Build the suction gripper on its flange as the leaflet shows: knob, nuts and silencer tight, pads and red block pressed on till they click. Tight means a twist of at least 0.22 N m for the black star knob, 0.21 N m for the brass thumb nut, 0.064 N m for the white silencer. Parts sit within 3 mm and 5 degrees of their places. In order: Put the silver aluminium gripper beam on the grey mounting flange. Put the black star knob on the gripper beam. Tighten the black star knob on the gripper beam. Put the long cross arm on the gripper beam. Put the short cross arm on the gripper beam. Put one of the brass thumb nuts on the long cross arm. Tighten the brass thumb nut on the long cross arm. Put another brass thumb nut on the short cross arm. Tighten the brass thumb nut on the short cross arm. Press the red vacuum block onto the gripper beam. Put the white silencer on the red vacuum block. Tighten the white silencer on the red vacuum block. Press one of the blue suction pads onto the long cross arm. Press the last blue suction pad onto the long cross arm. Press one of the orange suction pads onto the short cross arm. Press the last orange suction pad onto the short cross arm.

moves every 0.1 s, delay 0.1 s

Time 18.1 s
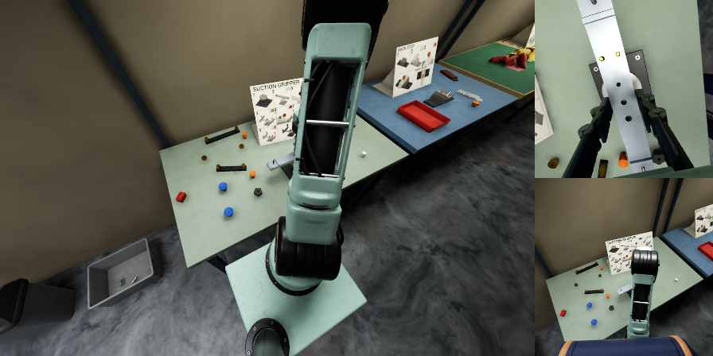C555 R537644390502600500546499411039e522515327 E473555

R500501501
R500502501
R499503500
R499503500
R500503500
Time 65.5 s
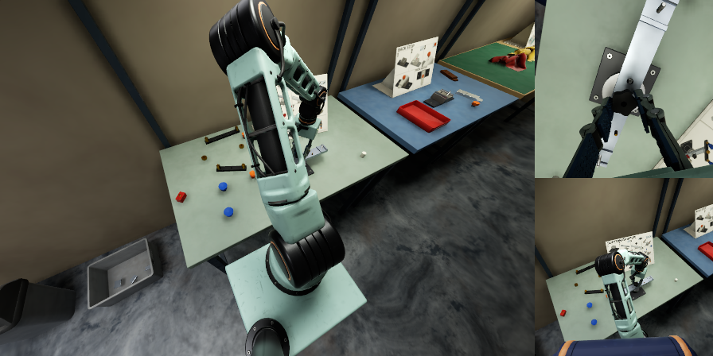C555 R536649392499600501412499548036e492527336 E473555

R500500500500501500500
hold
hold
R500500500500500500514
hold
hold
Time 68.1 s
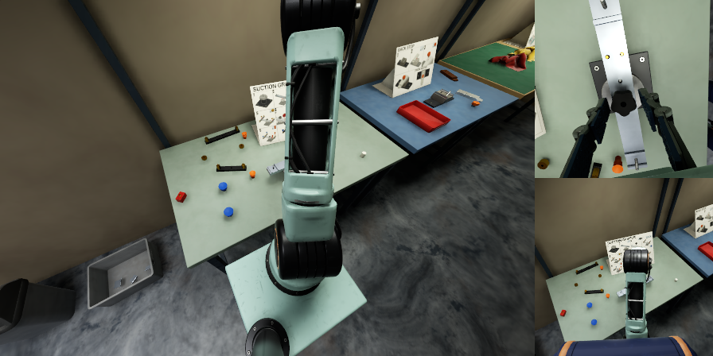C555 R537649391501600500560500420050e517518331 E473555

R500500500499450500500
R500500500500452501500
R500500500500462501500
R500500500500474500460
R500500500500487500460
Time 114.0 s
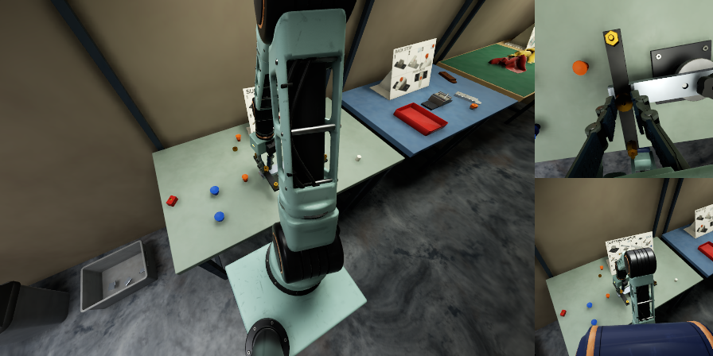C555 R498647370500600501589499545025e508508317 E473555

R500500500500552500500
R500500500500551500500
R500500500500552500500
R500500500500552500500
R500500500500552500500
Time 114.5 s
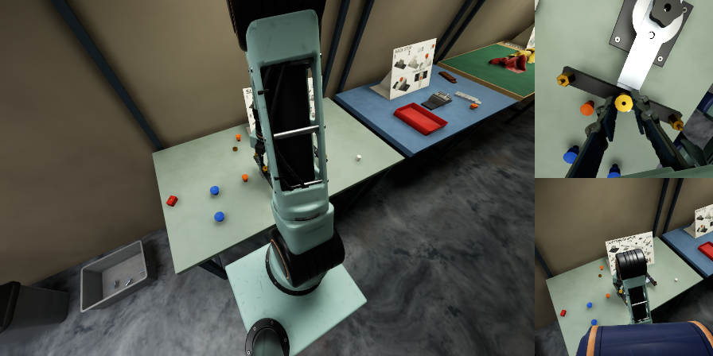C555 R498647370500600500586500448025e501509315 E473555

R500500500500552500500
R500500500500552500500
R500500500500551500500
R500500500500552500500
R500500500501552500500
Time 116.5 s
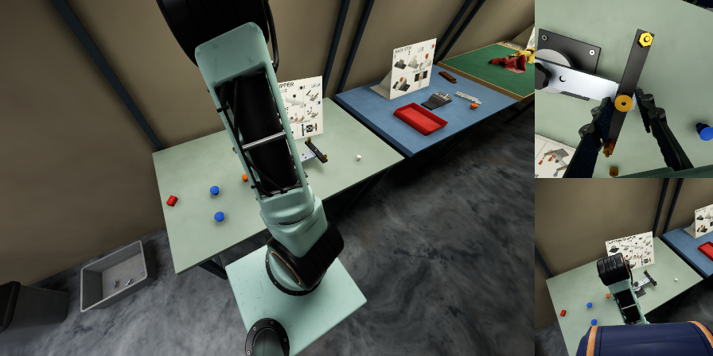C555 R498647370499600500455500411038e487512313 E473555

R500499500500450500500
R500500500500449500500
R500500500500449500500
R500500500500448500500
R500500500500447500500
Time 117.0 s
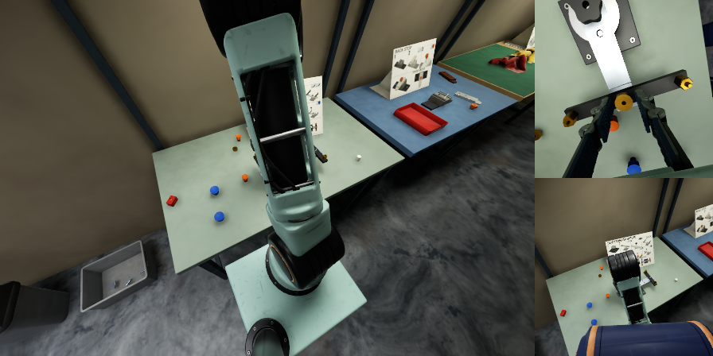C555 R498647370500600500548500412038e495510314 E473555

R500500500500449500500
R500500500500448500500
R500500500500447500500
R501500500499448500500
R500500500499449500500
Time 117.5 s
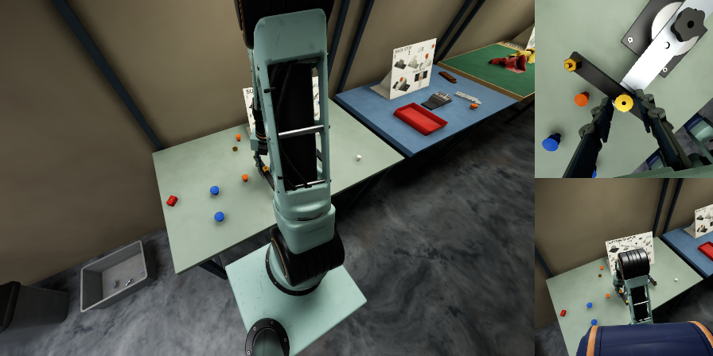C555 R498647370501600501600499493038e503509315 E473555

R500500500500448500500
R500500500500448500500
R500500500500448500500
R500500500500448500500
R500500500499448500500
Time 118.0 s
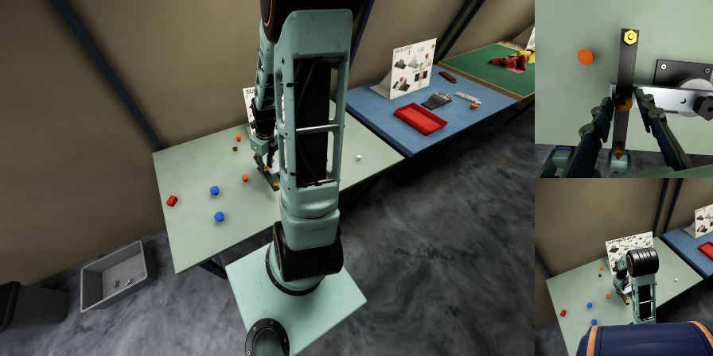C555 R498647370501600501560499580038e510509317 E473555

R500500500499449500500
R500500500500449500500
R500500500500448500500
R500500500500448500500
R500500500500448500500
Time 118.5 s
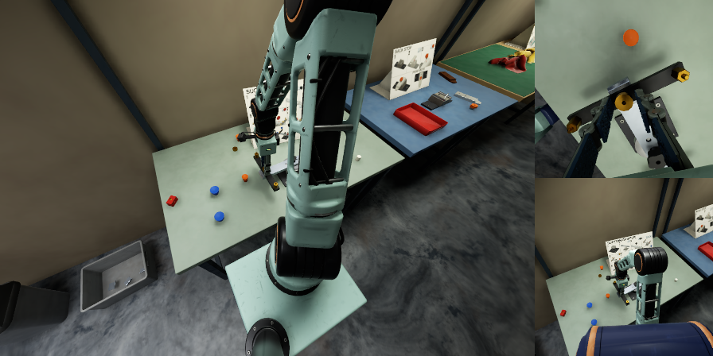C555 R498647370501600500466500594038e517509319 E473555

R500500500500448500500
R500500500500449500500
R500501500500448500500
R500501500499451500500
R500500500499462500500
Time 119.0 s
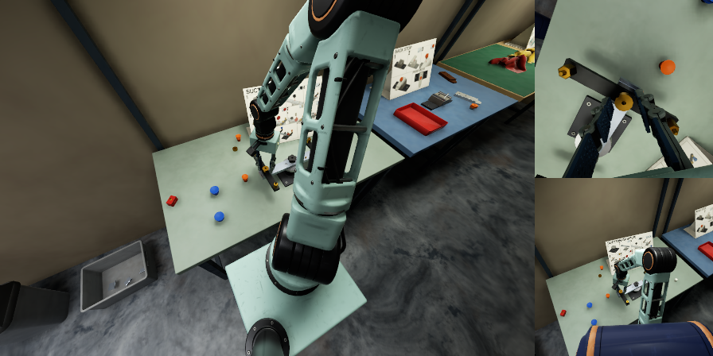C555 R498648370501600501403501522038e526511320 E473555

R500500500500475501500
R500500500500487501500
hold
hold
R500500500500501500462
hold
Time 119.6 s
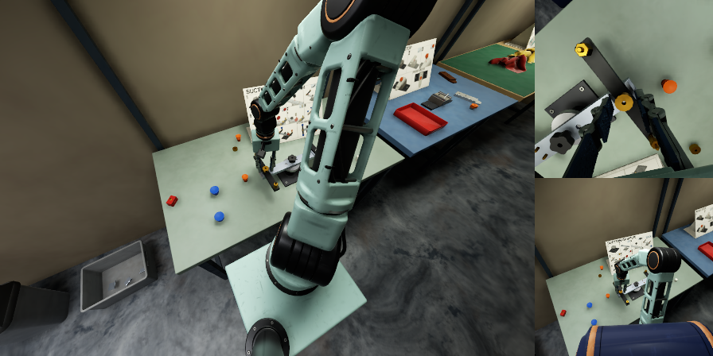C555 R498648370500600500401500490038e530512321 E473555

hold
hold
hold
hold
R500500500500501500500
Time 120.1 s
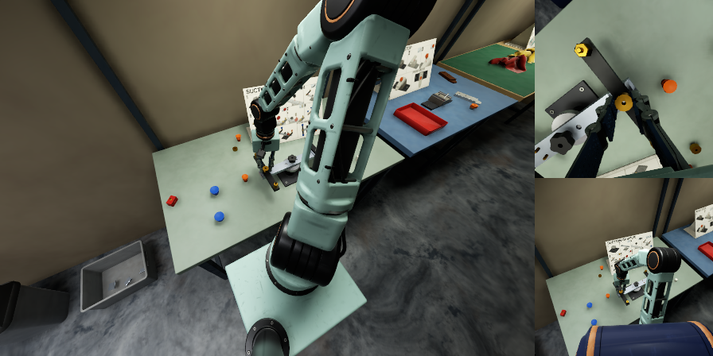C555 R498648370500600500400500490025e530512321 E473555

R500500500500509500500
R500500500500519500500
R500500500500533500500
R500500500500545500500
R500500500500551500500
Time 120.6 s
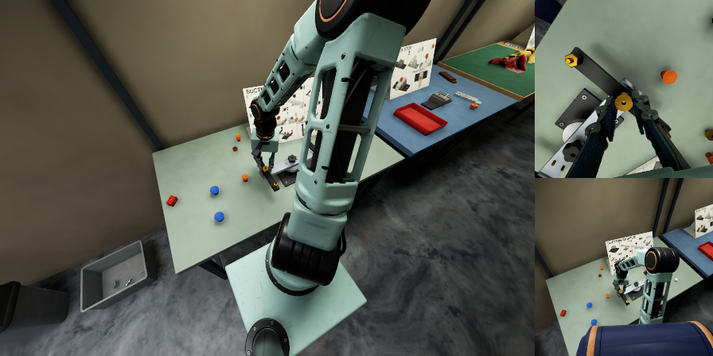C555 R498648370500600500402500519025e527511321 E473555

R500500500500551500500
R500500500500551500500
R500500500500552500500
R500500500500553500500
R500500500500552500500
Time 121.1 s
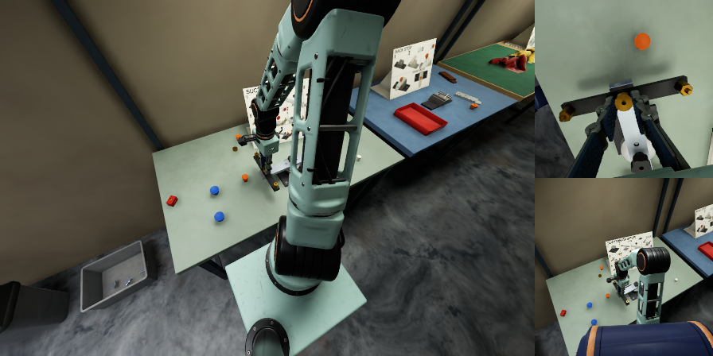C555 R498648370500600501453500588025e519509319 E473555

R500500500500552500500
R500500500500552500500
R500500500500552500500
R500500500500552500500
R500500500500552500500
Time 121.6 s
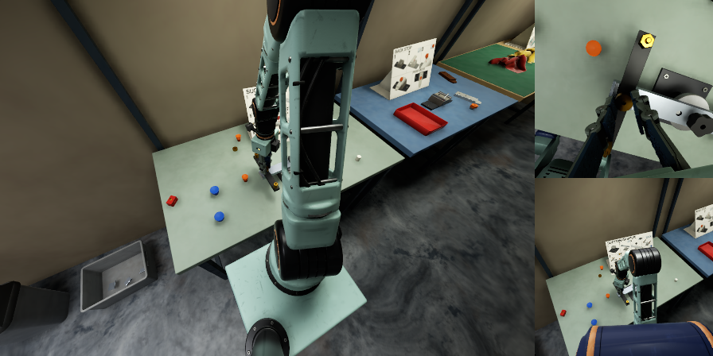C555 R498648370500600501558499582025e511509317 E473555

R500500500500552500500
R500500500500553500500
R500500500500552500500
R500500500500552500500
R500500500500551500500
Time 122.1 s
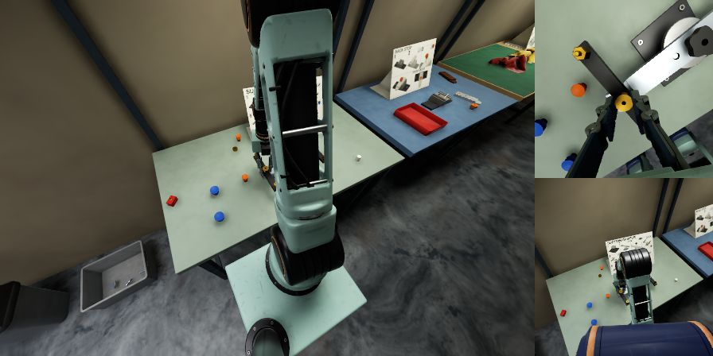C555 R498647370500600501600500495025e504509316 E473555

R500500500500551500500
R500500500500552500500
R501500500500552500500
R501500500500552500500
R501500500500552500500
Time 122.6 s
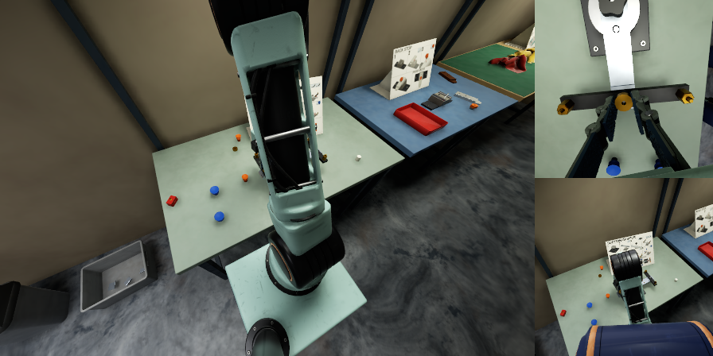C555 R498647370500600500550500414025e496510315 E473555

R501500500500552500500
R500500500500551500500
R500500500500548500500
R500500500500538500500
R500500500500525500500
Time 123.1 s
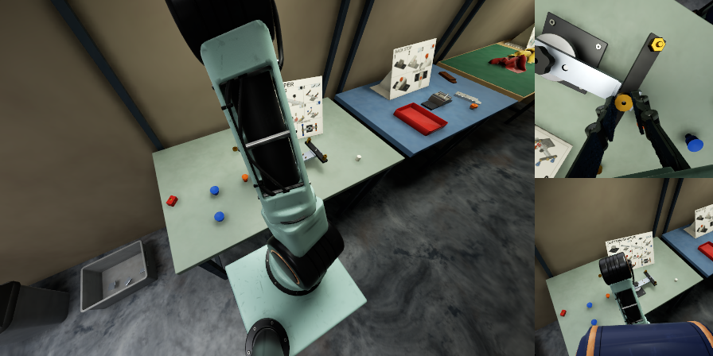C555 R498648370499600500457500410025e488512313 E473555

R500500500500512500500
hold
hold
R500500500500500500513
hold
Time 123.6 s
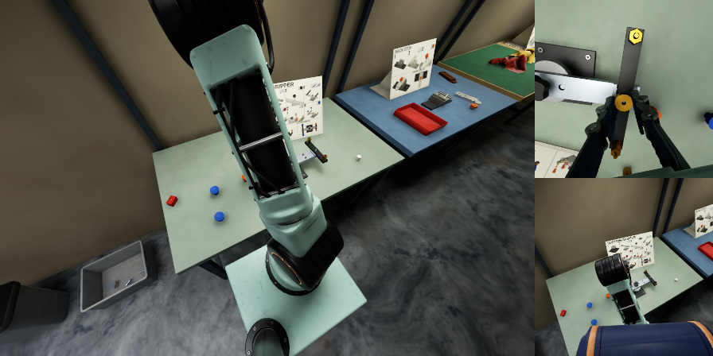C555 R497648370499600500437500422025e485513313 E473555

hold
hold
R500500500500498500500
R500500500500491500500
R500500500500481500500
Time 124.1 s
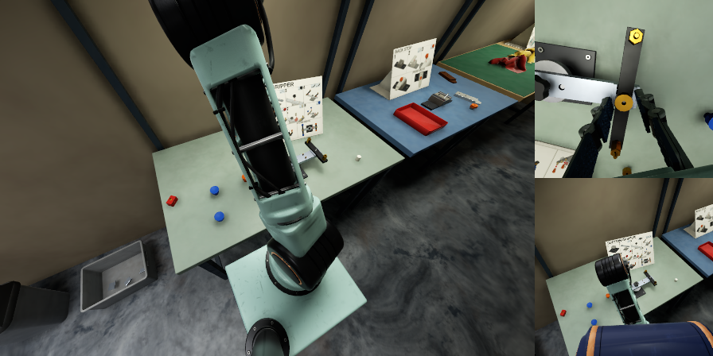C555 R497648370499600500438500422038e486512313 E473555

R501500500500467500500
R500500500500455500500
R500499500500450500500
R500499500500449500500
R500500500500448500500
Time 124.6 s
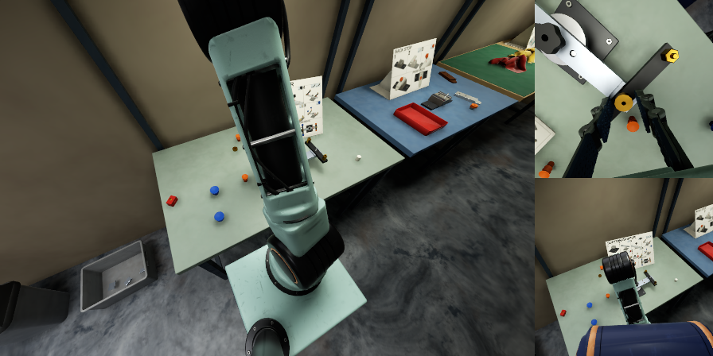C555 R498647370500600500499500400038e492511314 E473555

R500500500500448500500
R500500500500448500500
R500500500500447500500
R500500500500448500500
R500500500500449500500
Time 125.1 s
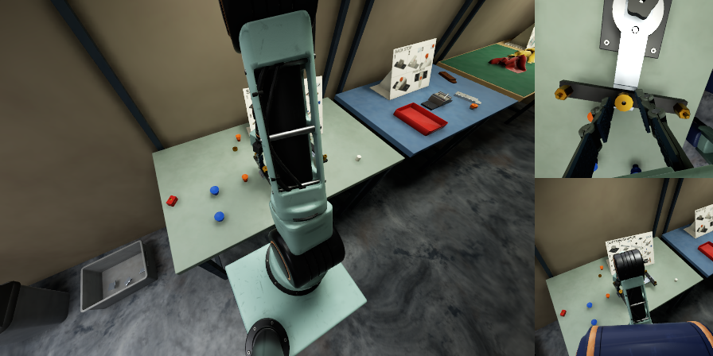C555 R498648370500600501584500446038e500509315 E473555

R500500500499449500500
R500500500499448500500
R500500500500448500500
R500500500500448500500
R500500500500448500500
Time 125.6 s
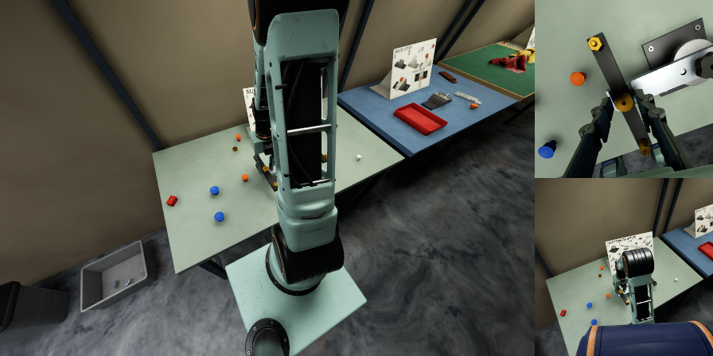C555 R498648370501600500591499541038e507509317 E473555

R500500500500448500500
R500500500500447500500
R500500500499448500500
R500500500499449500500
R500500500500448500500
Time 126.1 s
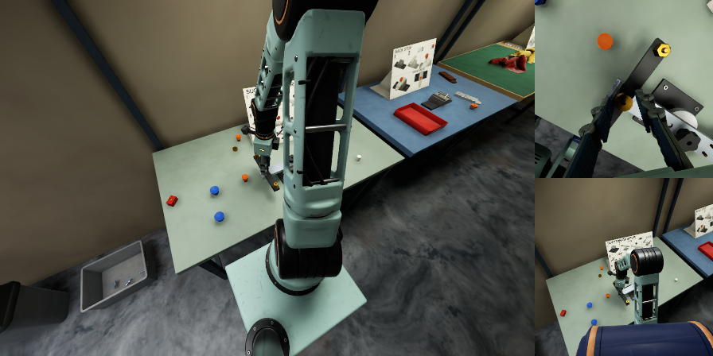C555 R498648370501600501524499597038e514509318 E473555

R500500500500448500500
R500500500500449500500
R500500500500449501500
R500501500500448501500
R501501500500449500500
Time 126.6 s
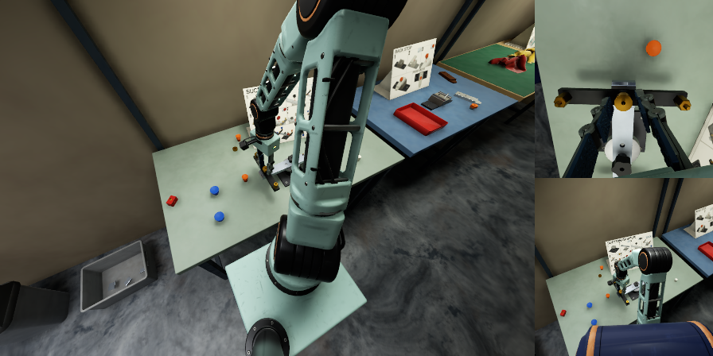C555 R498648370501600501432500573038e523510320 E473555

R500500500500451500500
R499500500500463500500
R500500500500475500500
R500500500500488500500
R500500500500497500500
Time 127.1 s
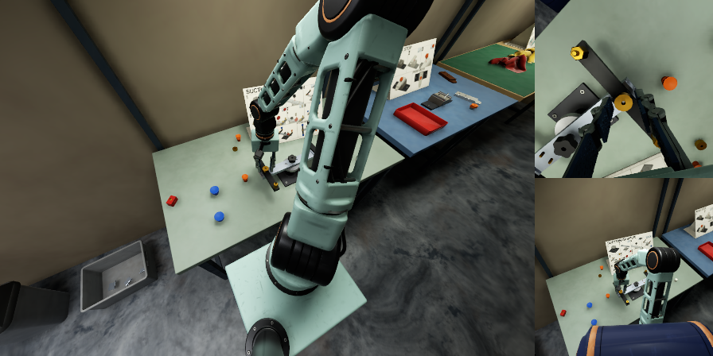C555 R498648370501600500400501493038e530512322 E473555

hold
R500500500500500500462
hold
hold
hold
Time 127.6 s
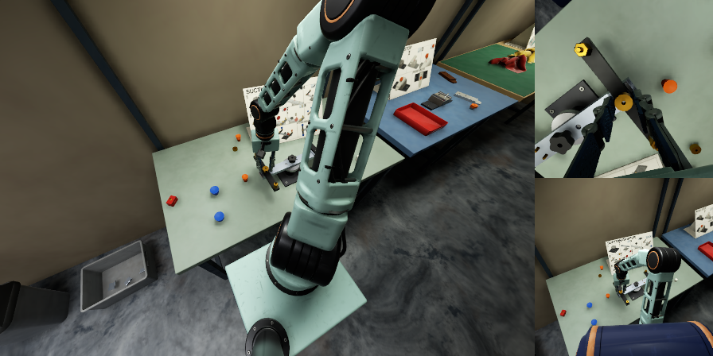C555 R498648370501600501401501490027e530512322 E473555

hold
hold
R500500500500502500500
R500500500500509500500
R500500500500519500500
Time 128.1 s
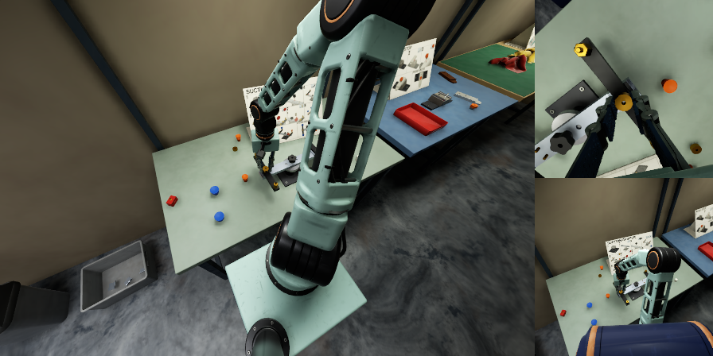C555 R498648370501600501400501491025e530512322 E473555

R500500500500533500500
R500500500500545500500
R500500500500550500500
R500500500500552500500
R500500500500552500500
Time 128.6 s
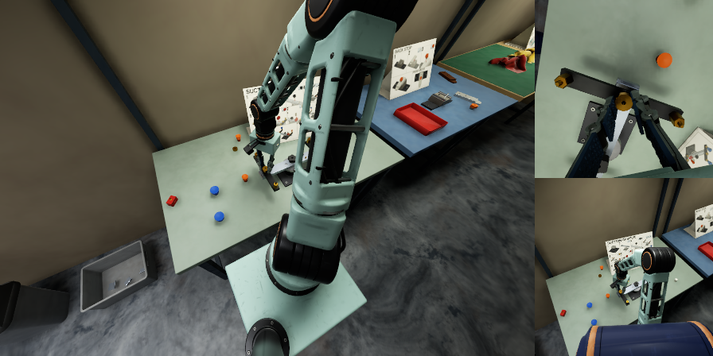C555 R498648370501600500412501547025e524510320 E473555

R500500500500552500500
R500500500500552500500
R500500500500552500500
R500500500500551500500
R500500500500552500500
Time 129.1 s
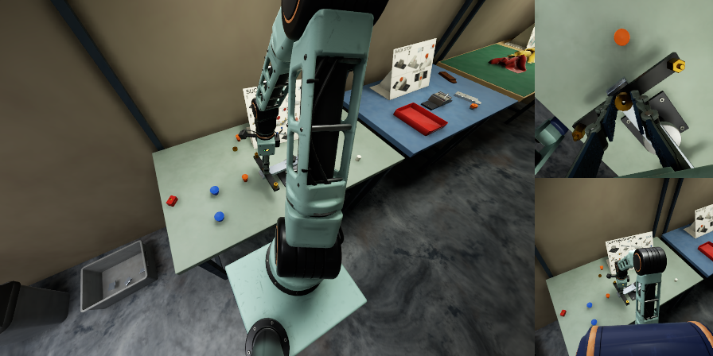C555 R498648370500600500501500600025e516509319 E473555

R500500501500553500500
R500500501500552500500
R500500501500552499500
R500500501500552500500
R500500501500553500500
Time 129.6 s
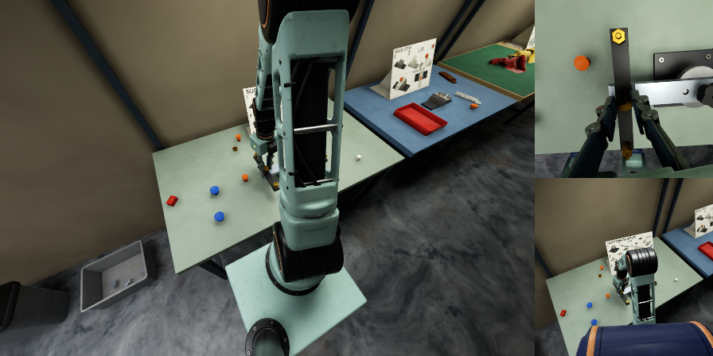C555 R498648370500600500585500553025e508509317 E473555

R500500501500552500500
R500500501500552500500
R500500501500552500500
R500500501500552500500
R500500501500552500500
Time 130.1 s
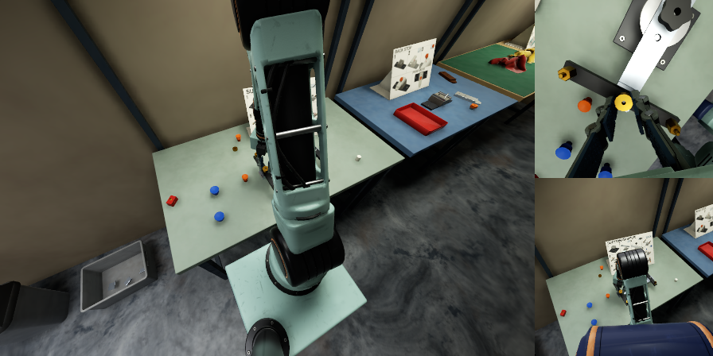C555 R498648370500600500590500457025e501509316 E473555

R500500501500552500500
R500500501500552500500
R501500501500552500500
R501500501500552500500
R501500501500551499500
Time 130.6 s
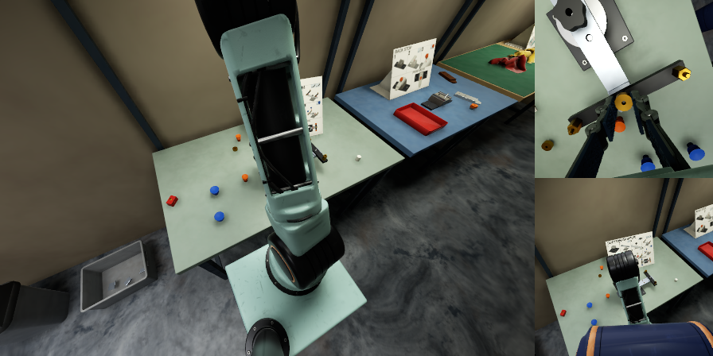C555 R498648370499600500513500401025e493510314 E473555

R501500500500550499500
R501500500500538500500
R501500500500525500500
R500500500500512500500
hold
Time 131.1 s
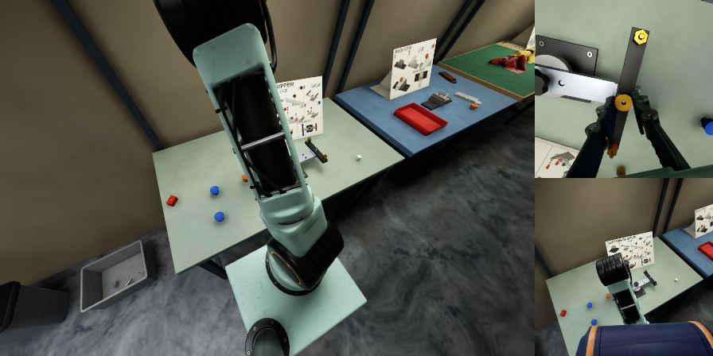C555 R497648370499600501440500420025e486512313 E473555

hold
R501500500500500500513
hold
hold
R499500500
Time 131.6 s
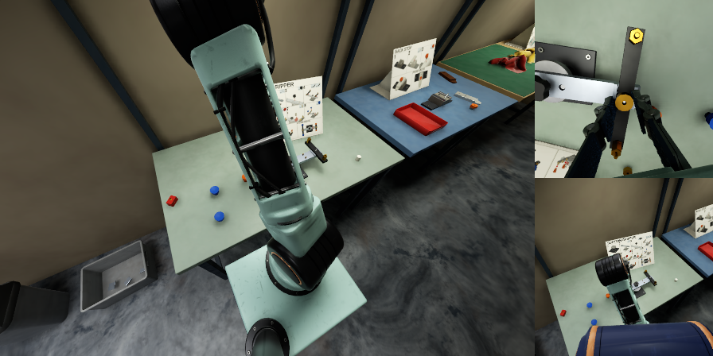C555 R498648371499600501437500423034e486512313 E473555

R499500500500499500500
R500500500500491500500
R500500500500481500500
R501500500500467499500
R500500500500455500500
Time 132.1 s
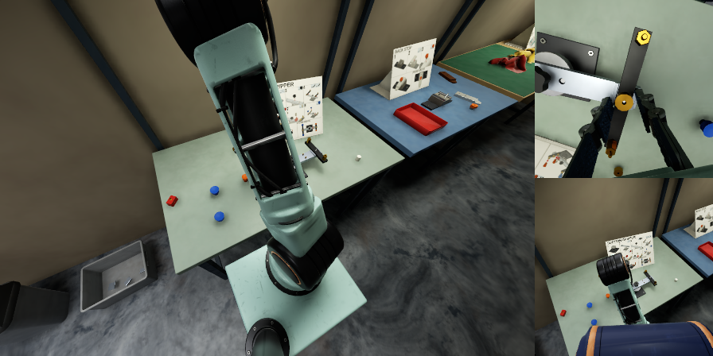C555 R498648371499600501449500414038e487512313 E473555

R500500500500449500500
R500500500500448500500
R500500500500447500500
R500499500500448500500
R500499500500448500500
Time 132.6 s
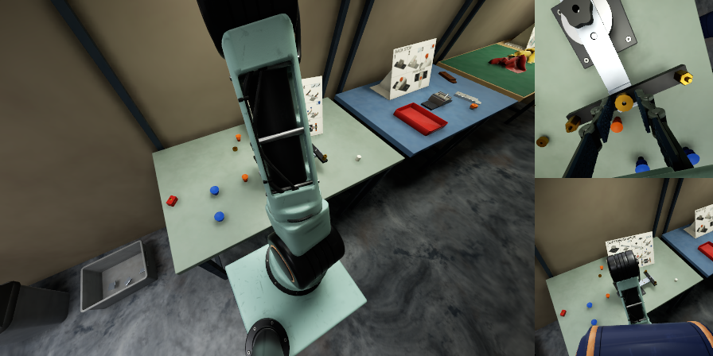C555 R498648370500600501539501408038e495510315 E473555

R500500500499448500500
R500500500499448500500
R500500500500449500500
R500500500500448500500
R500500500500448500500
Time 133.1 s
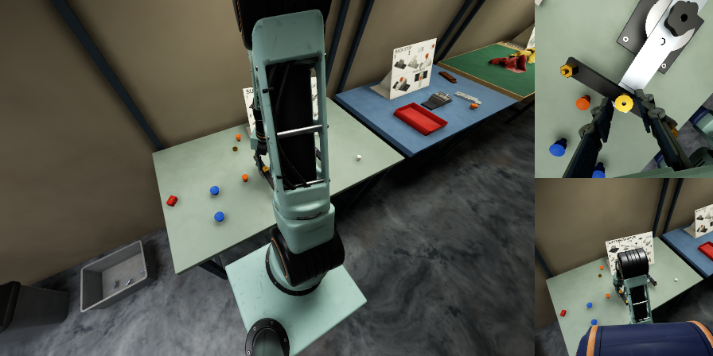C555 R498648370500600500599500484038e503509316 E473555

R500500500500448500500
R500500499500448500500
R500500500500448500500
R500500500500448500500
R500501500499448500500
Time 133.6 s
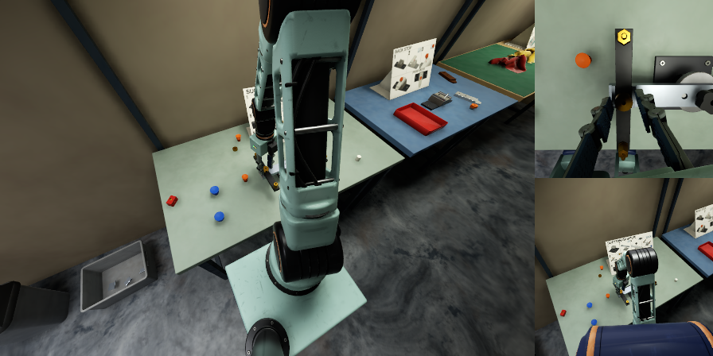C555 R498648370501600501567499574038e510509317 E473555

R500501500499448500500
R500500500500449500500
R500499500500448500500
R500500500500449500500
R500500501500451501500
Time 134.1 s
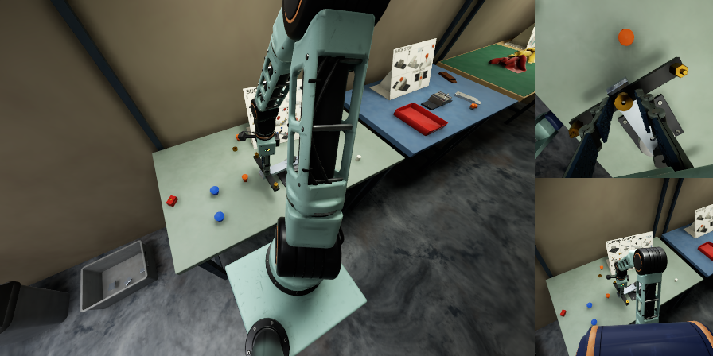C555 R498648370501600500474500596038e518509319 E473555

R500500500500462500500
R500500500500475500500
R499500499500488500500
R500500500
R500500500500500500500
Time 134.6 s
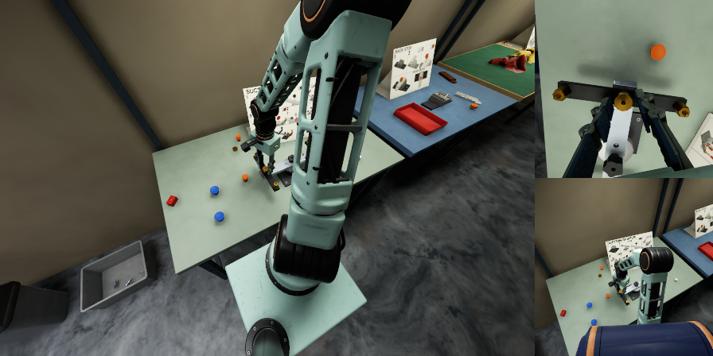C555 R498648370501600501423500564038e523510320 E473555

R500500500500500500462
hold
hold
hold
hold
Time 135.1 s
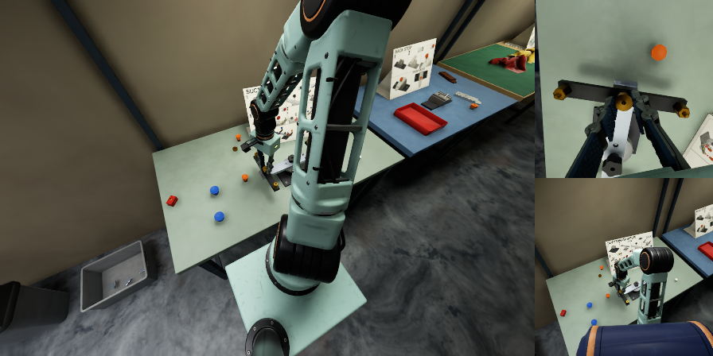C555 R498648370501600501422500563025e523510320 E473555

hold
R500500500500502500500
R500500500500509500500
R500500500500518500500
R500500500500532500500
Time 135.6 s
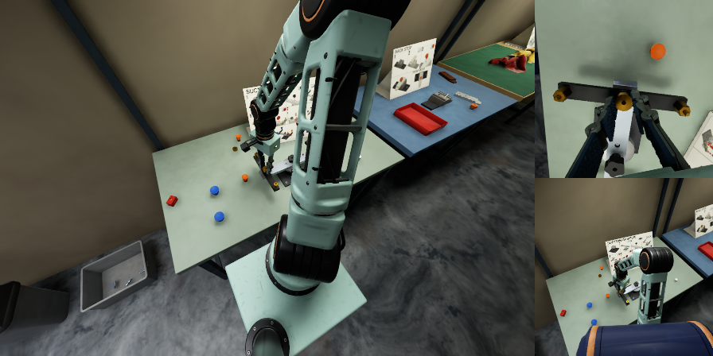C555 R498648370501600501426500568025e522510320 E473555

R500500500500544500500
R500500500500548500500
R500500500500549500500
R500500500500550500500
R500500500500551500500
